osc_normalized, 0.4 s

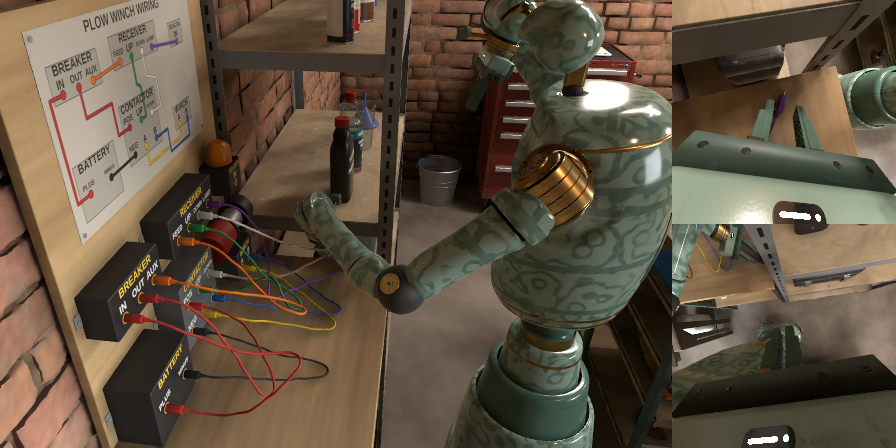R 264 -105 418, 32 12 -94, 35 -94 0, 6. L 506 83 52, -9 -52 -85, -98 18 -1, 28. Base. Camera 64 1118 794, 35 -79 -50, -92 -40 0

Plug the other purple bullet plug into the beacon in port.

[0.000, 0.000, 0.000, 0.000, 0.000, 0.000, 0.85, -0.002, 0.001, -0.018, -0.008, 0.007, -0.021, 0.49, 0.000, 0.000, 0.000]
